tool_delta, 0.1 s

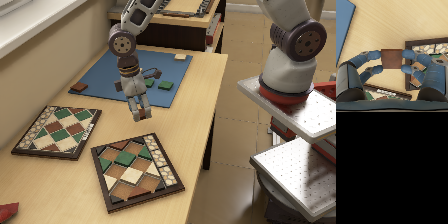R -89 611 828, 15 99 -3, 29 -7 -95, 40, tips 18 -28 131, 18 28 131, -18 28 130, -18 -28 130. Base. Camera 670, 0 59 81, 100 0 0

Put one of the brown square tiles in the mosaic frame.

R490537501502497480485t500504499i500494498m500495498r500505499 B500500500
